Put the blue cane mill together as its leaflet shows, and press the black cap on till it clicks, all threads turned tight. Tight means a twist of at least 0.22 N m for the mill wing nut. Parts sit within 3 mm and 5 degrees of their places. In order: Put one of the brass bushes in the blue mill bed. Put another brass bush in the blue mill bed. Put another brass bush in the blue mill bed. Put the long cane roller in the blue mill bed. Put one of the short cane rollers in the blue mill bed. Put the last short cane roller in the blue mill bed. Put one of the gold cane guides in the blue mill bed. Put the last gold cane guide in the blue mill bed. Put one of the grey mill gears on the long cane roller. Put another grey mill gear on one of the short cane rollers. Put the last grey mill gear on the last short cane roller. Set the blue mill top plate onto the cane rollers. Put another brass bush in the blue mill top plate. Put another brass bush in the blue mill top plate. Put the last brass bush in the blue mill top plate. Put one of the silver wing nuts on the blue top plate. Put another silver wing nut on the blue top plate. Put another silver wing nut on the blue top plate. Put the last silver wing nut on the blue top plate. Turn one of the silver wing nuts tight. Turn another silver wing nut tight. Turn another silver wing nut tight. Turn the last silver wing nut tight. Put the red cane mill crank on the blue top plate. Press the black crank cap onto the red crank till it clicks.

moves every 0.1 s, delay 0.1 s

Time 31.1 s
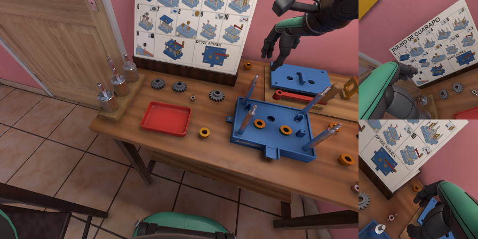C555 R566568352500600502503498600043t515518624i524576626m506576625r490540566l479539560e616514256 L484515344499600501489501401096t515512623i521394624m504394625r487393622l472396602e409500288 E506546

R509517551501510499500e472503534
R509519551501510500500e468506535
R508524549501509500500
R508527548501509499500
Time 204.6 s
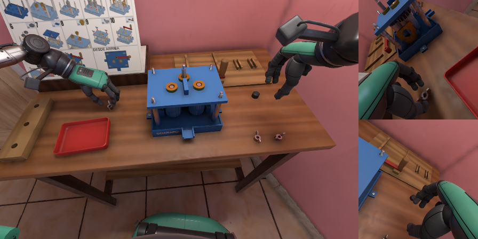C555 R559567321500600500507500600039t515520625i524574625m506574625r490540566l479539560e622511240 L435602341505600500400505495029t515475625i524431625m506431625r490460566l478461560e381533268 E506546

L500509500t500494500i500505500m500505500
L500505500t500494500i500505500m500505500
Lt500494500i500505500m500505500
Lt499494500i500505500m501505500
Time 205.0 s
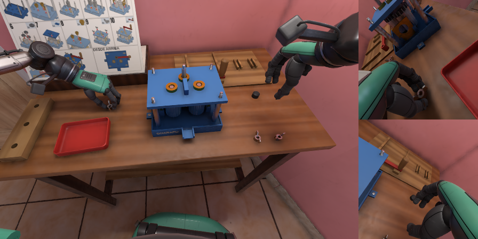C555 R559567321500600500507500600039t515520625i524574625m506574625r490540566l479539560e622511240 L435605341505600500400505495019t516470625i524436625m506436625r490460566l478461560e382534269 E506546

Lt500493499i500505500m501505500
Lt500493499i500505500m500505500
Lt500497499i500501500m500501500
Lt500493498i499503499m500502499r500500499l501500499
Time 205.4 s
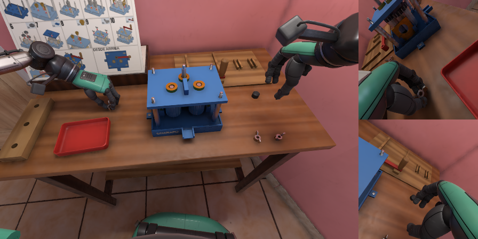C555 R559567321500600500507500600039t515520625i524574625m506574625r490540566l479539560e622511240 L435605341505600500400505495012t515467625i524440626m507440626r490460566l478461560e382534269 E506546

Lt501488496i499505498m500504497r500500497l501500498
Lt501486495i499506497m499506497l501500497
L500499500t501487496i499506498r500500497
L501492500r500500497l501500497
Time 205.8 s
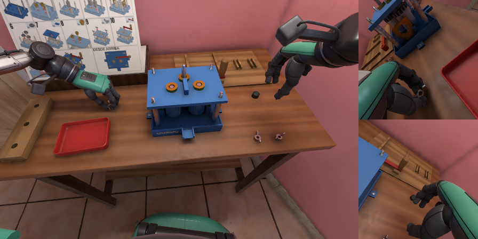C555 R559567321500600500507500600039t515520625i524574625m506574625r490540566l479539560e622511240 L435606341505600500400505495009t515465624i524440625m506441625r490460563l479461557e382534269 E506546

L502481500r500500497
L506469500500498500500r500500497l500500498
L511462501500495500500r500500497l500500498
L518457502500492500500
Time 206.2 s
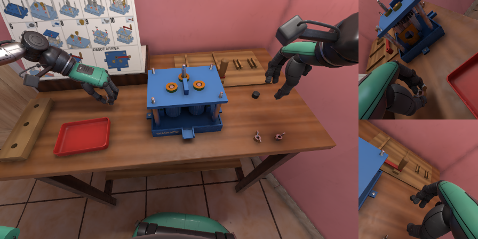C555 R559567321500600500507500600039t515520625i524574625m506574625r490540566l479539560e622511240 L437597341505600500400505493009t515465624i524440626m506441625r490460560l479461554e381533268 E506546

L525456503500490500500r500499498l500499498
L531457504500489500500
L535460505500488500500e504487507
L537462505500487500500i499507498r499499499l500499499e507486511
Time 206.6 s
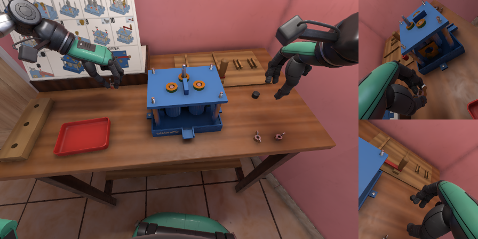C555 R559567321500600500507500600039t515520625i524574625m506574625r490540566l479539560e622511240 L448580343504600501402504479009t515465624i524440626m506441625r490459558l479460552e381529267 E506546

L539464504500487500500e508486512
L542468504500486499500e510487514
L543472505500485499500r500499499l500499499e513486517
L543478506500485500500
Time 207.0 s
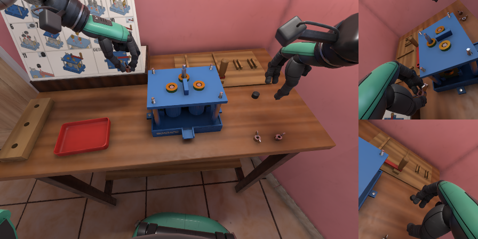C555 R559567321500600500507500600039t515520625i524574625m506574625r490540566l479539560e622511241 L464566345504600502408505460009t515465624i524440626m506441625r490459557l478459551e384524272 E506546

L540487505500485500500
L530501503500488500500
L518510501500492499500
L508511500
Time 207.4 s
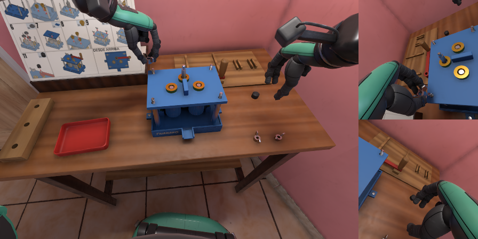C555 R559567321500600500507500600039t515520625i524574625m506574625r490540566l479539560e622511240 L478563347503600502417504444009t515465624i524440626m506441625r490458556l478458551e390519280 E506546

hold
hold
hold
L499502499
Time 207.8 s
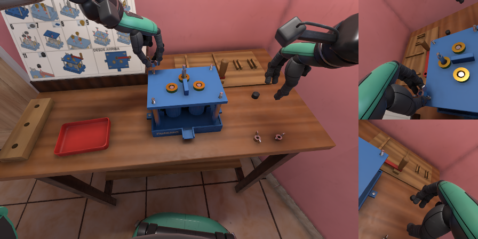C555 R559567321500600500507500600039t515520625i524574625m506574625r490540566l479539560e622511240 L479565347504600502418505442009t515465624i524440626m506441625r490458556l478458551e391519281 E506546

L498506498
L498508499
L499508499
L500508499
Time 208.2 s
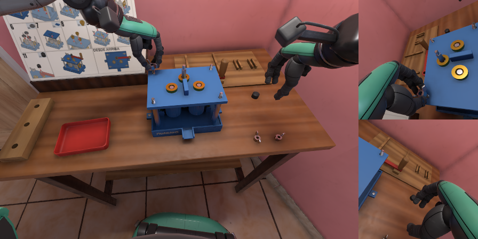C555 R559567321500600500507500600039t515520625i524574625m506574625r490540566l479539560e622511240 L479567346504600502418505442009t515465624i524440626m506441625r490458556l478458551e391520280 E506546

L500508499t500489497i498507497m500505498r500499500
L500505500
hold
hold
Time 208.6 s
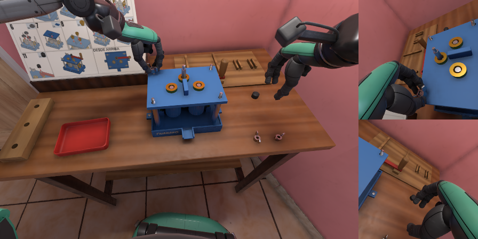C555 R559567321500600500507500600039t515520625i524574625m506574625r490540566l479539560e622511240 L479570346504600502418505442009t515465625i524441625m506441625r490457556l478458551e390521280 E506546

hold
Lt500492497i499506498m500504498
Lt500497499i500502499m500501499
Lt500501500i500499500m500499500
Lt500501500i500499500m500499500
Lt500502500i500498500m500498500
Lt500502500i500498500m500498500
Lt500507500i499494500m500495500r500501501l500501501
Lt500507500i499493500m500494500r500500503l501503503
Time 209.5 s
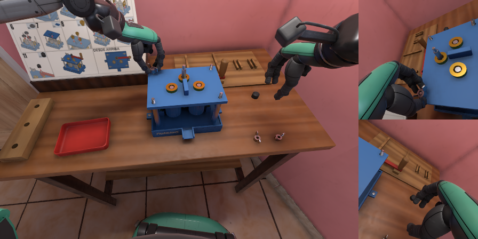C555 R559567321500600500507500600039t515520625i524574625m506574625r490540566l479539560e622511241 L479570346504600502418505442015t515467625i524437625m506438625r490457556l478458551e391521280 E506546

Li500496500r500501504l501502505
Lr500502507l500501503
R500501500500499500500t500504500i500498500m500498500 L500498500500499501500l500499504
R500507499500494500500t500505500i500496500m500495500 L499490499r500501505l500500503
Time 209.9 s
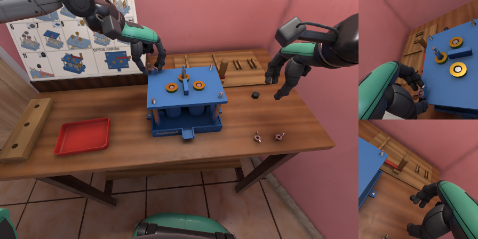C555 R559567321500600500507500600039t515520625i524574625m506574625r490540566l479539560e622511241 L479570346504600502418505442027t515474625i524432625m506432625r490459561l478460555e391521280 E506546

R500514497500488500500i500496500 L497481498500498500500r500500502e498490496
R501515496500484500500t500505499i499499500m500499500l500500499 L488479495500492500500r500500502l500500501e492491489
R501512495501482501500t500501500i500499500m500499500 L479483491499486501500r500500501l500500501
R500510495501481501500i500499500e507520487 L470492487499482501500
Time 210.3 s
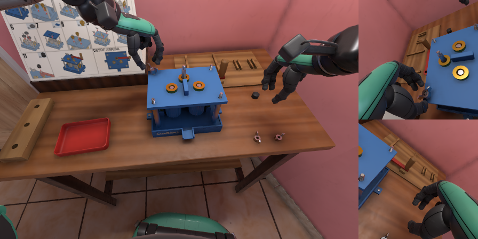C555 R559572320500600500493500600030t515525624i524570625m506570625r490540566l478539560e624514238 L477564345504600503421504438027t515474625i524432625m506432625r490460566l478460558e389518278 E506546

R499508495501480500500l501500500e506517488 L466497486499481501500
R500508495501480500500e504510488 L464503485499481501500
R501508495501480501500e503507489 L464505485499481501500l501501501
R501508495501480501500 L465508485498481501500
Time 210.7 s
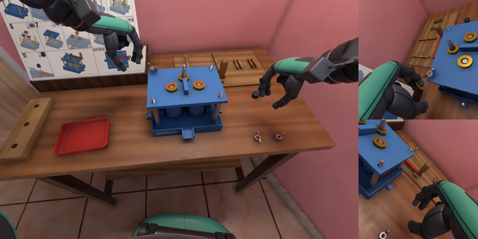C555 R559575318500600501466499594029t515525625i524569625m506569625r490540566l479539559e626520233 L464562340502600502440503420027t515474625i524432625m506432625r490460566l478460559e381520267 E506546

R501508495500481500500 L467508486498481501500
R500507495500481500500 L470508488498482501500
R500508495500480501500 L475507490498484501500
R501508495501480501500 L485504494499490501500
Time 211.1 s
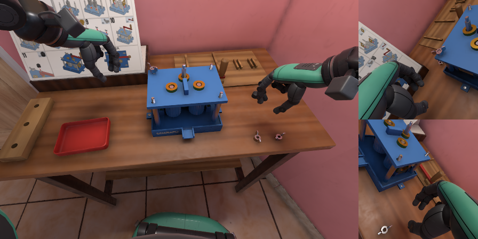C555 R559579316499600501441499581029t515525625i524569625m506569625r490540566l479539559e627522231 L450565334501600501463501407027t515474625i524432625m506432625r490460566l479461560e376524256 E506546

R501508495501480500500
R501507495501480500500
R500507495500480501500
R500508494500480501500
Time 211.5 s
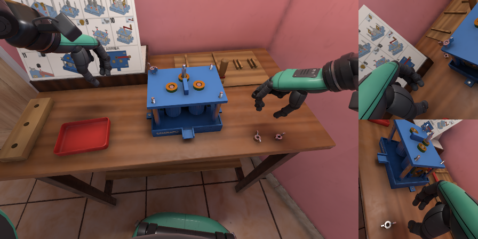C555 R559582314498600502421498561029t515525625i524569625m506569625r490540566l479539559e627523231 L446566333501600500472500404027t515474625i524432625m506432625r490460566l479461560e375526253 E506546

R500508494500481500500
R501508495501481500500
R501508495501480501500
R500509495500480501500
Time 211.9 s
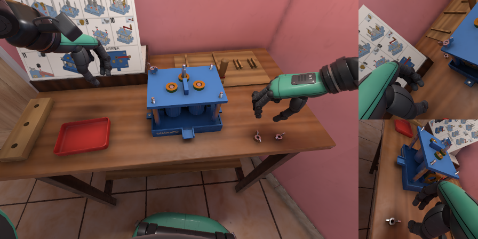C555 R559585312497600501407497538029t515525625i524569625m506569625r490540566l479539559e626524234 L446566333500600500472500404027t515474625i524432625m506432625r490460566l479461560e375526253 E506546

R500509495500480500500e496496515
R500510495500480500500
R501510496500481500500
R500511496500481501500
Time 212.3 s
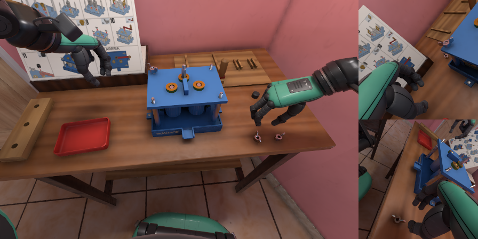C555 R560589310496600501401496510029t515525625i524569625m506569625r490540566l479539559e625523239 L446567333500600500472500404027t515474625i524432625m506432625r490460566l479461560e375526253 E506546

R500512497500481501500
R500516497500484500500
R500519498500489500500
R500513498
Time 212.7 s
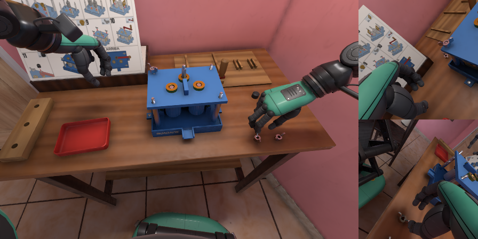C555 R560595308495600499401495484029t515525625i524569625m506569625r490540566l479539559e623525246 L446567333500600500472500404027t515474625i524432625m506432625r490460566l479461560e375526253 E506546

R500505499500498500500
hold
hold
R501506500
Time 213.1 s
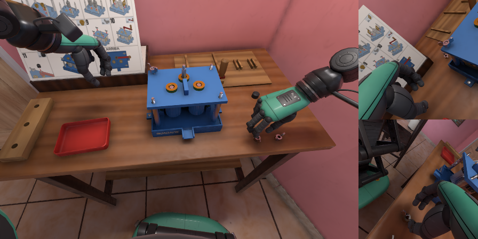C555 R560598308495600499402495479029t515525625i524569625m506569625r490540566l479539559e622526248 L446567333500600500472500404027t515474625i524432625m506432625r490460566l479461560e375526253 E506546

R502513500
R502516500e499501503
R501515499
R501512500
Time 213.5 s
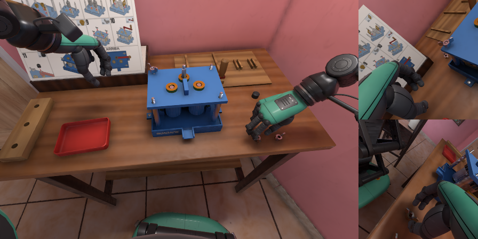C555 R560602308495600499402495479029t515525625i524569625m506569625r490540566l479539559e622526248 L446566333500600500472500404027t515474625i524432625m506432625r490460566l479461560e375526253 E506546

R500510500t500503500i500498500m500498500
R500507500t500506500i500496500m500496500
R500505499i500496500m500496500
Rt500505500i500496500m500496500
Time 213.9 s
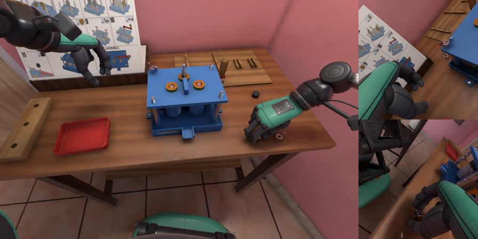C555 R560606308495600499402495479025t515527625i524567625m506567625r490540566l479539559e621527249 L446566333500600500472500404027t515474625i524432625m506432625r490460566l479461560e375525253 E506546

Rt500506499i500496500m500496500
Rt500507499i500496500m500496500
Ri500496500m500496500
Ri500495500m500495500
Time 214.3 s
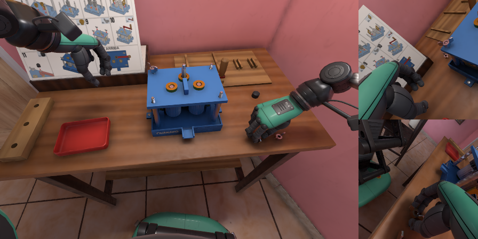C555 R561606308496600499402496479019t515529625i524563625m506562625r490540566l479539559e621527250 L446566333500600500472500404027t515474625i524432625m506432625r490460566l479461560e375526254 E506546

Rt500506500i500495500m500495500
Ri500495500m500495500
Rt500503499i499499500m500499500
R500502500t500507498i499498499m500498499r500500499
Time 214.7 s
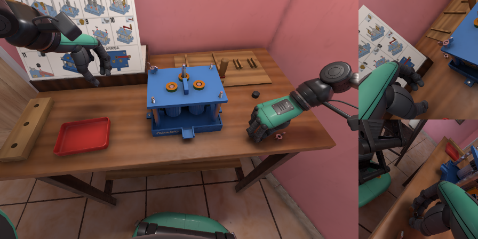C555 R561606308496600499402496479011t515531626i524557626m506557626r490540566l479539559e621527250 L446566333500600500472500404027t515474625i524432625m506432625r490460566l479461560e375526254 E506546

R499493500t501512496i499496498m500497497r500500497l500500498
R498481501500502501500t501514496i499495498m500495497
R495466506500506500500r500500497l501500497
R491458510500510500500i499493498m500494498r500500497e501485495
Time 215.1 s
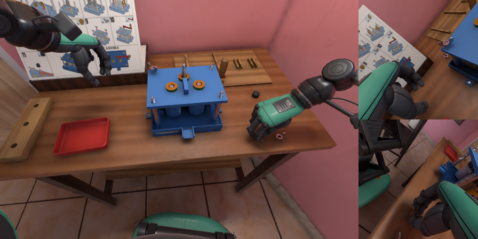C555 R560605308496600499402496479010t515533625i524557625m506557625r490540564l479539558e622526248 L446566333500600500472500404027t515474625i524432625m506432625r490460566l479461560e375525253 E506546

R486454516500515500500r500500497l501501497
R482455521500518500500r500500497
R478459524499520500500t501509497i498496498m500496498r500500497l500500498
R477462526500520500500r500501497l500500498
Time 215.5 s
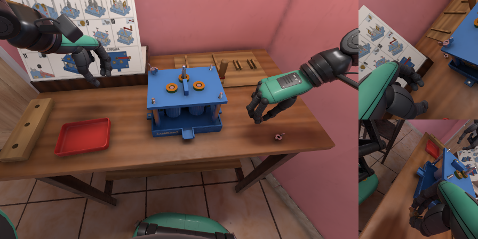C555 R555586314496600500400496499009t515533625i525557626m506557625r490540560l479540554e622521248 L446567333500600500472500404027t515474625i524432625m506432625r490460566l479461560e375526254 E506546

R476466527500520500500e490481513
R475469528500520500500i499495499l500501499e488478514
R475472528500521501500t500510497m499495498r500501499l500501499e486477515
R475476528500521501500t500511497i499494498
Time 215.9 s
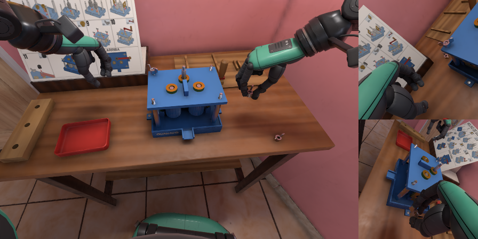C555 R545572326496600501404496527010t515533624i523558625m507557625r490541558l479540552e618514253 L446567333500600500472500404027t515474625i524432625m506432625r490460566l479461560e375526254 E506546

R475477529501520500500t501512497i499493498m499494498r499501499l500501499
R476482528500520500500r499501499
R476486527500521500500
R477489527500521500500r500501499e472472515
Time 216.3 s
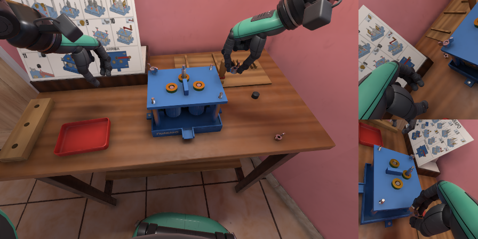C555 R535563338496600502416496554009t515533624i524557626m506557625r490542556l478541551e610505260 L446567333500600500472500404027t515474625i524432625m506432625r490460566l479461560e375526254 E506546

R478496524500520500500
R481501522501520500500e472480514
R486511517501516499500e480492513
R491517511501510500500e488502512
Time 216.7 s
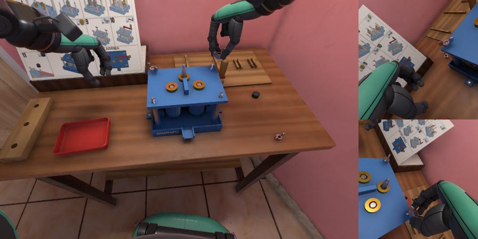C555 R526560348497600503434496575009t515533625i524557626m506557625r490542556l478541551e599495266 L446566333500600500472500404027t515474625i524432625m506432625r490460566l479461560e375525253 E506546

R496515505500505500500e494505508
R499506502t500511497i499495498m500496498r500501500
Rt500509497
hold
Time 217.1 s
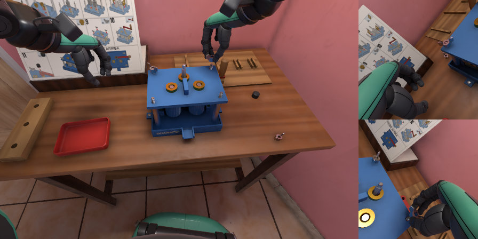C555 R524564351497600503442495581009t515533625i524557626m506557625r490543556l478541551e595495270 L446566333500600500472500404027t515474625i524432625m506432625r490460566l479461560e375525253 E506546

hold
Rt501509498
hold
R501501499
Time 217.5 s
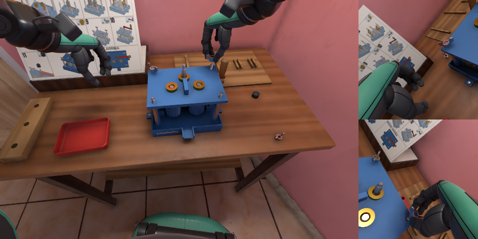C555 R524564351497600504442495581009t515532624i524557625m506557625r490543556l478541551e595495270 L446566333500600500472500404027t515474625i524432625m506432625r490460566l479461560e375526253 E506546

hold
hold
hold
R500503500
R501507501
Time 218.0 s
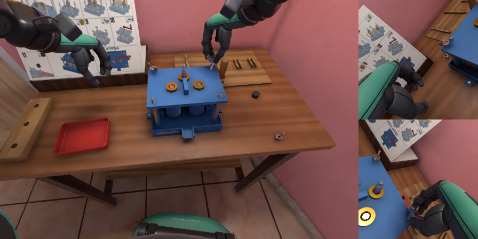C555 R524565351497600504442495581009t515532625i524557625m506557625r490543556l478541551e596495270 L446566333500600500472500404027t515474625i524432625m506432625r490460566l479461560e375525253 E506546

R501510500
R501509500e502507503
R500508500e503509503
R500508500e503509503
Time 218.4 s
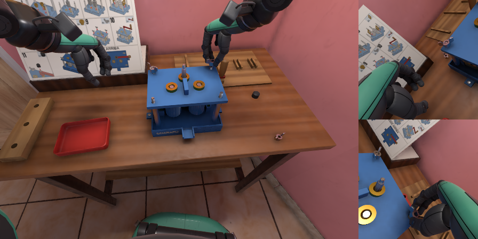C555 R524568351497600504442495581009t515532625i524557625m506557625r490543556l478541551e596497270 L446566333500600500472500404027t515474625i524432625m506432625r490460566l479461560e375525253 E506546

Rt501511497
R500502499t501512497
R500500499t501510497
hold
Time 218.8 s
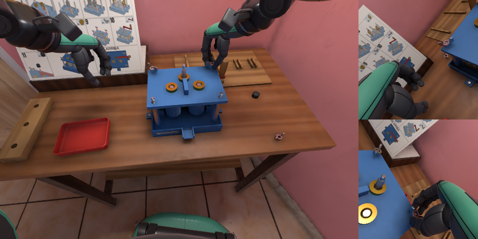C555 R524571351497600504442495581009t515533625i524557626m506557625r490543556l478541551e597499271 L446566333500600500472500404027t515474625i524432625m506432625r490460566l479461560e375525253 E506546

Rt501506499i499496499m500497499
Rt500502500i500499500m500499500
Rt500499500i500501500m500501500
Ri500501500m500501500
Rt500498500i500502500m500502500
Rt500498500i500502500m500502500
Rt500495500i500507500m500506500r500499501l500499501
Rt500494499i500508499m500508499r500500503l501498503
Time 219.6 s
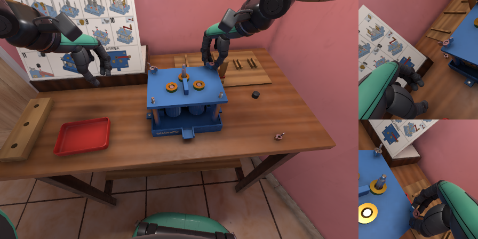C555 R524571351497600504442495581016t514530625i524561626m506561626r490543556l478541551e597499271 L446566333500600500472500404027t515474625i524432625m506432625r490460566l479461560e375526253 E506546

Rt501496499r500498506l501498505
Rr500499503
R500498500r500497504 L501498500t500501500i500499500m500499500
R501489499m501500500r500498504l500500502 L504491503500505500500
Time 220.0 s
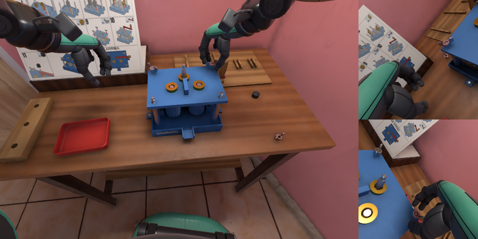C555 R524570351497600504442495581027t515526624i524568625m506568625r490541561l479539556e597499271 L446566333500600500472500404027t515474625i524432625m506432625r490460566l479461560e375526253 E506546

R504479497500501500500 L508483507500511500500
R514474491500506500500l500500502 L511483511501516500500
R525476484499512499500r500501501l500500502 L514488512501519500500
R536484476499517499500r500501501e526496470 L515493513501520500500
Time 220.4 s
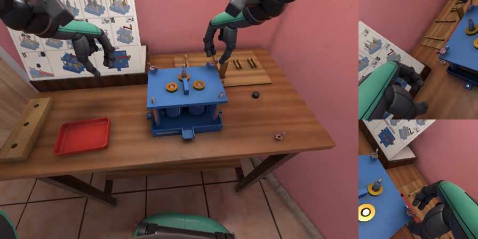C555 R528563348497600504446495584028t515525624i524568625m507568625r490539565l478539558e599497268 L450561336500600501456501410029t514475625i524431625m506431625r490460566l479461560e376524256 E506546

R543493471498518499500e534510467 L516496514501520499500
R547501470498518500500e536517464 L518499515500520499500
R548506470498518499500e534523464 L518500516500520499500e512492521
R547509470498518499500e531526463 L518501517501520499500
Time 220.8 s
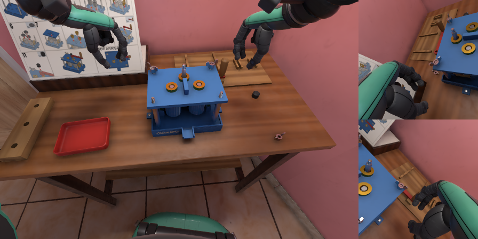C555 R545560337498600503469497595028t515525624i524568625m507568625r490540566l478539559e611499254 L457560342501600500432501426029t514475625i524431625m506431625r490460566l479461560e379521264 E506546

R547511470498518499500e528533463 L517502517501519499500
R544512471498517499500 L518505516501519499500
R541512474498517499500 L518505516501520499500
R533510479499515499500 L518507516501520499500
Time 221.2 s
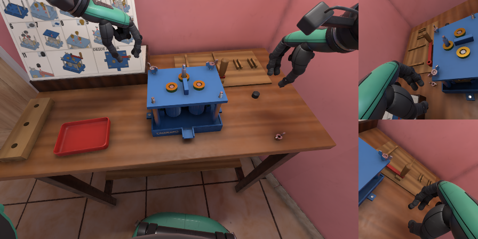C555 R563564325499600502493498600028t515525624i524568625m507568625r490540566l478539559e623511239 L464561349502600501415502448029t514475625i524431625m506431625r490460566l479461560e386519274 E506546

R525509484498512499500 L518508516501520499500
R514506491 L518510516501520499500
R506503496499503500500 L517511516500520499500
R501501499 L516512516500520499500e528505524
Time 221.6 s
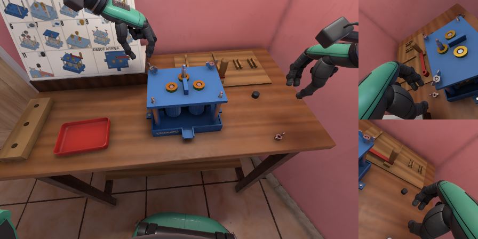C555 R572567320500600500507500600028t515525624i524568625m507568625r490540566l478539559e626519230 L472564355503600501403503474029t514475625i524431625m506431625r490460566l479461560e394521284 E506546

L516514515501520499500
L516516514501520500500
L514520512500519500500
L511529510500516500500
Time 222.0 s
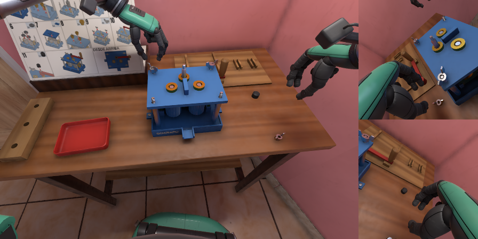C555 R572567319500600500508500600028t515525624i524568625m507568625r490540566l478539559e626519229 L477570361504600500400504499029t514475625i524431625m506431625r490460566l479461560e407524294 E506546

L508540508500512499500
L505546504e515519507
L502547501501502500500e507517502
L499540500
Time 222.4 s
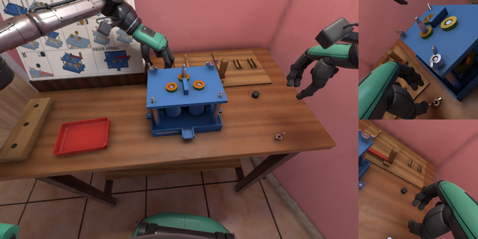C555 R572567319500600500508500600028t515525624i524568625m507568625r490540566l478539559e626519229 L481584364505600498402505517029t514475625i524431625m506431625r490460566l479461560e417532299 E506546

L499531499
L500517499
L500506500
hold
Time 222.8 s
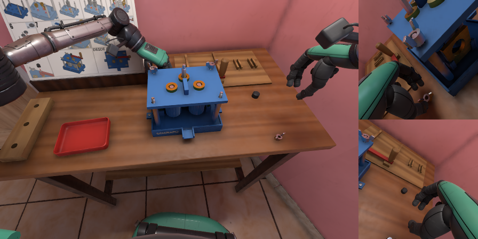C555 R572567319500600500508500600028t515525624i524568625m507568625r490540566l478539559e626519229 L481598364505600499402505517029t514475625i524431625m506431625r490460566l479461560e419537299 E506546

hold
L500508501
L500516502
L500519502
L499515501t501496500i500503500m500503500
